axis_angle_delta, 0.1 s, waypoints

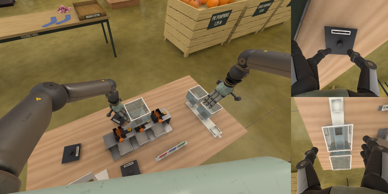R 515 -512 238, 0 1 -100, -34 94 1, 119, tips 0 -69 145, 23 68 147, 0 68 147, -23 68 147. L 587 132 72, 1 1 -100, 58 81 1, 41, tips 0 30 145, 23 -102 129, 0 -29 146, -23 -99 132. Base. Camera 130 -12 864, 59 -7 -80, -12 -99 0

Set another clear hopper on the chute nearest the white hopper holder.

right position: 0.0 -0.2 -1.7; rotation: -0.99 0.00 -0.16 0.5; gripper: 12.0; thumb: 0.0 0.0 0.0; index: 0.0 -0.1 0.0; middle: 0.0 -0.1 0.0; ring: 0.0 -0.1 0.0
left position: -0.1 0.0 0.0; rotation: -0.06 0.98 -0.16 0.5; gripper: 4.2; thumb: 0.0 0.0 0.0; index: 0.0 0.0 0.0; middle: 0.0 0.0 0.0; ring: 0.0 -0.4 -0.4
base: 0.0 0.0 0.0
